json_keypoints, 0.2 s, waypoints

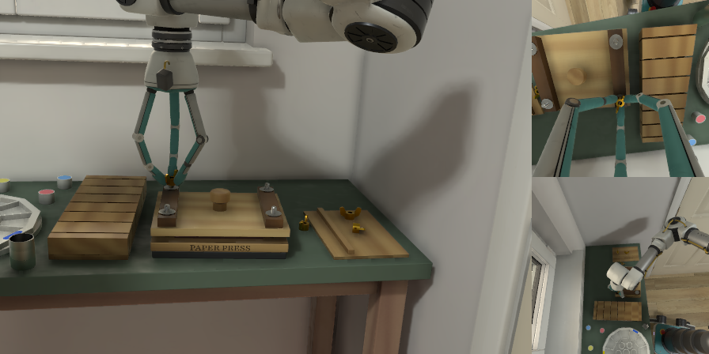R 461 -210 82, 0 0 -100, 44 90 0, 12, tips 0 -13 199, 10 6 199, -10 7 200. Base. Camera -451 -380 380, 95 2 -30, 4 -100 5
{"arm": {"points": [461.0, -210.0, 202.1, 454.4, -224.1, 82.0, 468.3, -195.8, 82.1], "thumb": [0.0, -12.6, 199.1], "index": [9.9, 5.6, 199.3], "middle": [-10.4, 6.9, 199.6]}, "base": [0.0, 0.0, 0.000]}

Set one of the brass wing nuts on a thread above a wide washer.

{"arm": {"points": [460.4, -210.6, 202.0, 451.4, -229.7, 82.0, 470.1, -191.5, 82.1], "thumb": [0.0, -20.2, 199.3], "index": [16.7, 9.9, 199.8], "middle": [-18.0, 10.9, 199.9]}, "base": [0.0, 0.4, 0.000]}
